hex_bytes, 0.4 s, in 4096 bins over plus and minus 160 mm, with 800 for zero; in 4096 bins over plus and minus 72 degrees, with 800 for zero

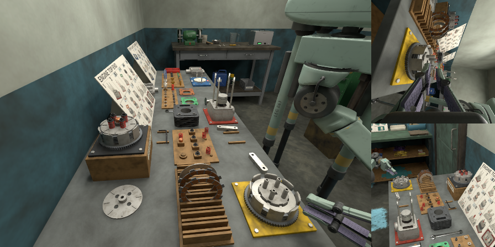R 279 337 233, -61 24 76, -15 -97 19, 12. Base. Camera 431, 0 51 86, 100 -1 0

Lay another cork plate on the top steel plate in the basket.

80E8747F481A7FD812E65800800800
